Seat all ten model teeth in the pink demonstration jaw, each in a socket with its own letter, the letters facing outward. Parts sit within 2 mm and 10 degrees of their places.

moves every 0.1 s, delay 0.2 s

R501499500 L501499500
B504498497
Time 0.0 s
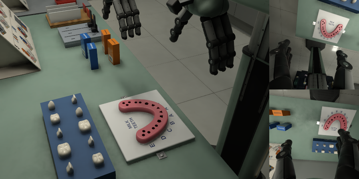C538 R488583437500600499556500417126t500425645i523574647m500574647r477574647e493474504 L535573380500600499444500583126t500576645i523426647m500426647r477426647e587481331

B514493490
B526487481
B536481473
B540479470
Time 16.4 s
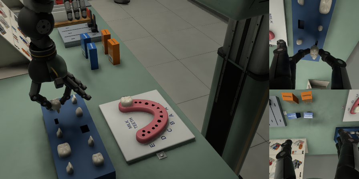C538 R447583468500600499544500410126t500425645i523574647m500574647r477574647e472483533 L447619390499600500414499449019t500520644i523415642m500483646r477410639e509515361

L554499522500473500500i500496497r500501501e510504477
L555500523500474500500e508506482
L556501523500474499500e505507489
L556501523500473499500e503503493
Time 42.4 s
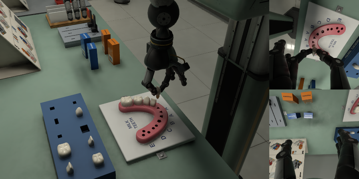C538 R447583469500600499544500410126t500425645i523574647m500574647r477574647e472483533 L518623407500600500420500440008t500515644i523417643m500489646r477422645e517516344

L501508500i500502501
L501503500
hold
hold
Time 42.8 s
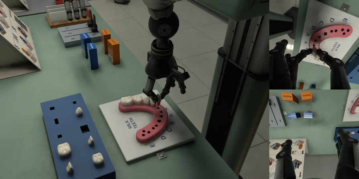C538 R447583468500600499544500410126t500425645i523574647m500574647r477574647e472483533 L519629408500600500420500440008t500515644i523421644m500489646r477422645e516522344

hold
L502502500500499502500
L502504501499499502500
L502506501
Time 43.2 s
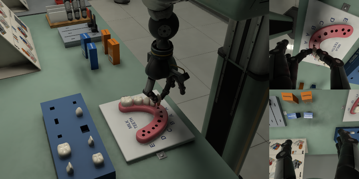C538 R447583468500600499544500410126t500425645i523574647m500574647r477574647e472483533 L519630408500600500420500440008t500515644i523422645m500489646r477422645e516522344

L501508500
L501510499500500501500
L502510499
L502509499
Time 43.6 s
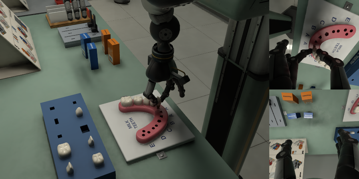C538 R447583469500600499544500410126t500425645i523574647m500574647r477574647e472483533 L519633408498600499421498439008t500515644i523422645m500489646r477422645e515524346

L501508500e498503502
L501504500e498500501
hold
hold
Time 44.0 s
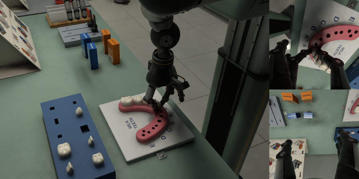C538 R447583468500600499544500410126t500425645i523574647m500574647r477574647e472484533 L519637408498600499420498439008t500515644i523422645m500489646r477422645e514527346

hold
Lt500493497m500510496
Lt500498499m500504499
L501499500t500501500m500499500
hold
Lt500501500
L501498499t500501500m500499500
L502494499t500503500m500497500
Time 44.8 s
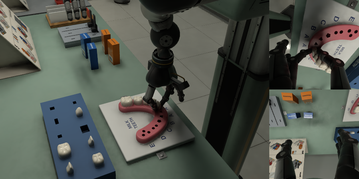C538 R447583468500600499544500410126t500425645i523574647m500574647r477574647e472484533 L519637408498600499420498439011t500516644i523422645m500487647r477422645e514527347

L502490500t500508500i500492496m500492500r500492496
L501484500t500506500i500486492r500486492
L500477499i500484490r500481488
L497470496500501500500t500501500i500487491r500487491
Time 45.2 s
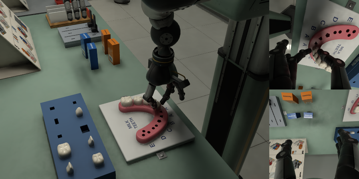C538 R447583468500600499544500410126t500425645i523574647m500574647r477574647e472484533 L519635408498600499421498439017t500519645i523421645m500484647r477421645e514525346

L492468491500502499500i500490493r500489492
L482480482500503499500i500493495r500493495
L472493474500505500500i500495496
L463499467500505500500i500496497r500498498e517493478
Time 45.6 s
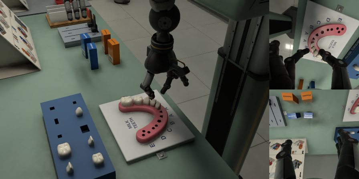C538 R447583469500600499544500410126t500425645i523574647m500574647r477574647e472484533 L517623406498600499420498441026t500523645i523404634m500479647r477402633e517516343

L459500464500505500500e515493483
L458500464500505500500e513495485
L460500465501505500500r500497497e511498488
L459499464501505500500e507498493
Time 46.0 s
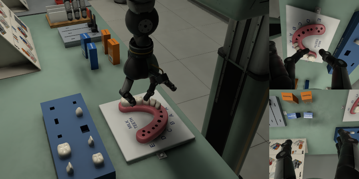C538 R447583468500600499544500410126t500425645i523574647m500574647r477574647e472483533 L502621393499600499415498447026t500523645i523398629m500479647r477399631e525512334

L460500464500505500500
L461499466500505500500
L467501471500505500500
L478506480500504501500
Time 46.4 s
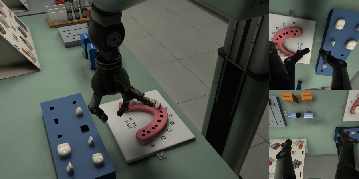C538 R447583468500600499544500410126t500425645i523574647m500574647r477574647e472483534 L484621377500600500412500453026t500523645i523398629m500479647r477399631e528511331

L487512488
L495519495
L500522499
L502519500
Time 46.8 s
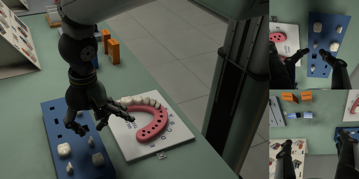C538 R447583468500600499544500410126t500425645i523574647m500574647r477574647e472483534 L473624367500600501409500458026t500523645i523398629m500479647r477399631e526513332

L501511500
L502505500
hold
hold
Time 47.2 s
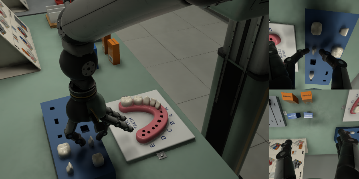C538 R447583468500600499544500410126t500425645i523574647m500574647r477574647e472483534 L472632367500600500409500458026t500523645i523398629m500479647r477399631e525519333

L501501499500501500500t500499500m500502500r500498498
L501502499500502500500t500496500m500506500
hold
Lt500496501m500506500
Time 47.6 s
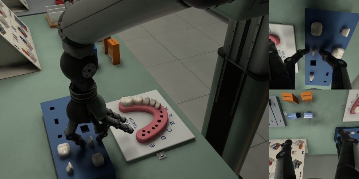C538 R447583468500600499544500410126t500425645i523574647m500574647r477574647e472483534 L472633367500600500409500459025t500522645i523398629m500480647r477400631e525519333

Lt500496501m500506500
Lt500495500m500506500
Lt500494500
Lt500496499m500502499
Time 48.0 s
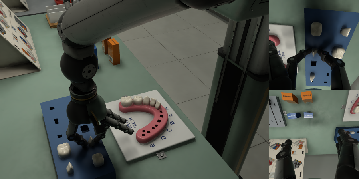C538 R447583468500600499544500410126t500425645i523574647m500574647r477574647e472483534 L472633367500600500408500460013t500518645i523398629m500487647r477400632e524519333

Lt500496498i500501501m500507497r500498498
L501498499t500493497i500504504m500513494r500501501
L501494500t500491496i500506505m500517492r500505504
L501489500i500507506m500516493r500507505
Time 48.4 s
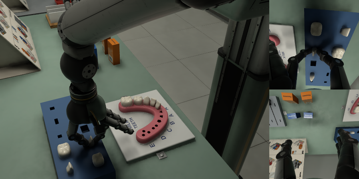C538 R447583468500600499544500410126t500425645i523574647m500574647r477574647e472483534 L472633367500600500408500460010t500515645i523398630m500488647r477400632e524519333

L501482500t500491496i500508506r500507505e501487501
L502476500r500507505
L507473503500501500500i500504503r500507504
L513473507500502500500i500504503r500507504
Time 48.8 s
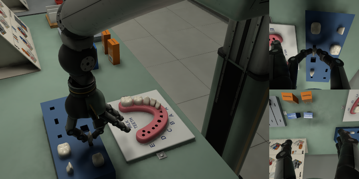C538 R447583468500600499544500410126t500425645i523574647m500574647r477574647e472483534 L472627367500600500408500460008t500515645i523408638m500489646r477408638e525516333

L522482515500503500500
L532494522500504500500i500501501r500506503
L539500528500505500500
L544500531500505499500e499497502
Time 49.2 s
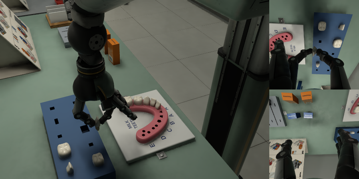C538 R447583468500600499544500410126t500425645i523574647m500574647r477574647e472483534 L479618372499600500407499463008t500515645i523412640m500489646r477415642e528509331

L546500532500505499500r500504502
L546500532500505500500
L546501532500505500500
L546501531500505499500e487503515
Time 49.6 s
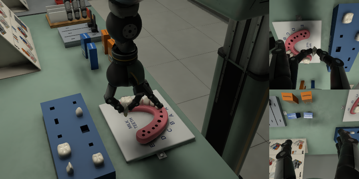C538 R447583468500600499544500410126t500425645i523574647m500574647r477574647e472483534 L497619386500600500405499470008t500515645i523412641m500489646r477420644e529508331

L542501528500504499500e486502516
L535502525501504500500e487504515
L526508518501503500500
L516514511500502500500
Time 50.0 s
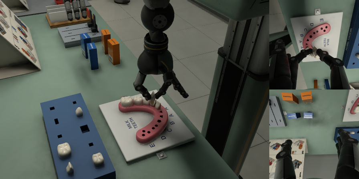C538 R447583468500600499544500410126t500425645i523574647m500574647r477574647e472483533 L515620399500600500403499476008t500515645i523412641m500489646r477422645e524509336

L508519504
L503520500
L502515500
L501507500
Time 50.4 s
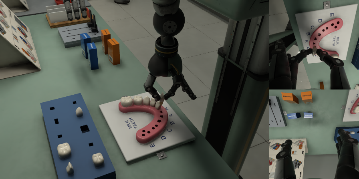C538 R447583468500600499544500410126t500425645i523574647m500574647r477574647e472483533 L521626403500600500402500479008t500515645i523412641m500489646r477422645e519515341

hold
hold
L502500499
hold
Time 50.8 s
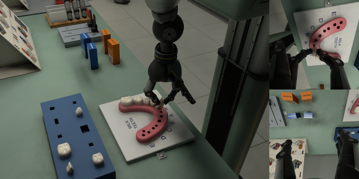C538 R447583468500600499544500410126t500425645i523574647m500574647r477574647e472483533 L521630403500600500402500479008t500515645i523412641m500489646r477422645e518519342

hold
L501502500501500498500
L500504500501500496500
L500507499
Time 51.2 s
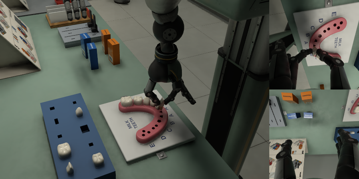C538 R447583468500600499544500410126t500425645i523574647m500574647r477574647e472483533 L521630403500600500402500479008t500515645i523412641m500489646r477422645e518519341

L501508499
L502510500
L502510500
L502510500
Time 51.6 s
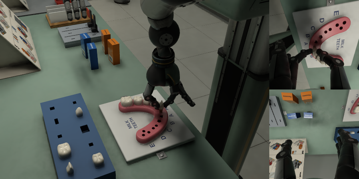C538 R447583468500600499544500410126t500425645i523574647m500574647r477574647e472483533 L521633403503600501402503479008t500515645i523412641m500489646r477422645e518521341

L501507499
L501504499
hold
hold
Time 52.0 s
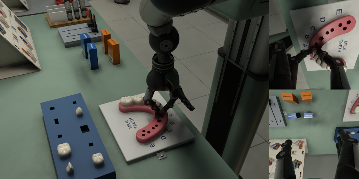C538 R447583468500600499544500410126t500425645i523574647m500574647r477574647e472483533 L521637403503600501402503479008t500515645i523412641m500489646r477422645e518525341

L501499499t500493498i500499500m500511496
Lt500498499m500504498
Lt500501500m500499500
hold
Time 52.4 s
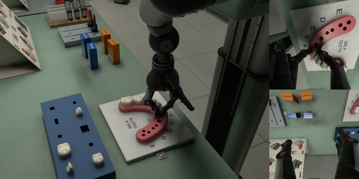C538 R447583468500600499544500410126t500425645i523574647m500574647r477574647e472483533 L521637403503600501402503479009t500515645i523412641m500489647r477422645e518525341

L501499500t500501500
L501498500t500501500m500499500
L502495500t500503500m500497500
L502490500t500507500i500496498m500491500r500492496
